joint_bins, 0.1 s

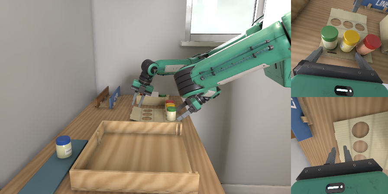R joints 55 32 -66 86 -131 75 125, 697 -169 58, 33 7 -94, -91 -23 -34, 26. L joints 60 -16 -111 81 19 -102 121, 474 -184 18, 74 19 -64, 25 -97 0, 110. Torso joints 741. Base. Camera 353 816 390, 27 -92 -27, -96 -29 1

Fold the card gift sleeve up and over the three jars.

134 120 128 109 137 136 117 60 128 128 128 128 128 128 128 255 128 128 128 128
